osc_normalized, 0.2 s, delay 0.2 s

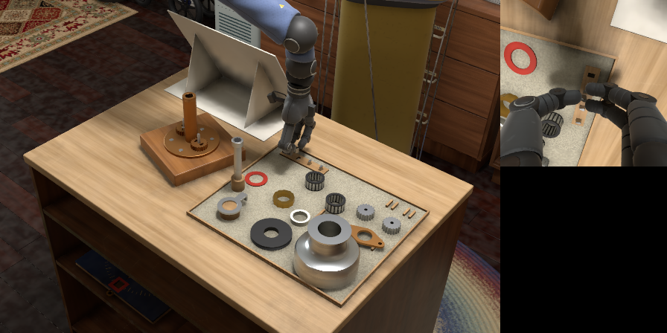R 604 -204 46, 2 -2 -100, -95 30 -2, 5, tips 0 -15 158, 15 12 159, -15 13 160. Base. Camera 2101 -9 1175, -77 -16 -62, -21 98 0

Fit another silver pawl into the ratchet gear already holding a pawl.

[0.065, -0.204, 0.194, 0.002, 0.003, -0.161, 0.99, 0.000, 0.000, 0.000, 0.000, 0.000, 0.000, 0.000, 0.000, 0.000, 0.000, 0.000, 0.000]
